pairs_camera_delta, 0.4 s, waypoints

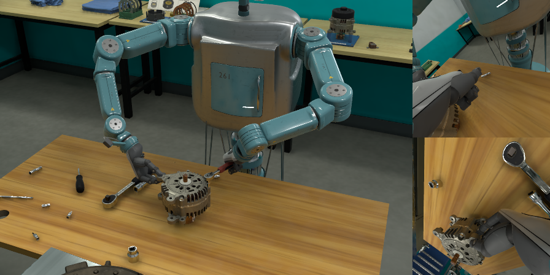R -140 119 1504, 83 26 -48, 0 88 48, 1, tips 23 36 124, 23 56 125, 4 48 121. L 101 132 1535, 15 85 51, 66 30 -69, 0, tips 54 -100 78, 24 -43 56, 5 -40 53. Base. Camera 958, -1 -87 -48

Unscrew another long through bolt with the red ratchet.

R: position x=+3 y=+1 z=-2 rotation rx=-0.1 ry=+0.0 rz=-0.6 grip=-1 thumb thumb_x=+3 thumb_y=+30 thumb_z=-15 index index_x=-4 index_y=-20 index_z=-9 middle middle_x=+0 middle_y=+0 middle_z=-1 | L: position x=+29 y=+35 z=-62 rotation rx=+1.8 ry=+33.1 rz=+16.6 thumb thumb_x=+0 thumb_y=+0 thumb_z=+0 index index_x=+0 index_y=-4 index_z=-1 middle middle_x=+0 middle_y=-6 middle_z=-1
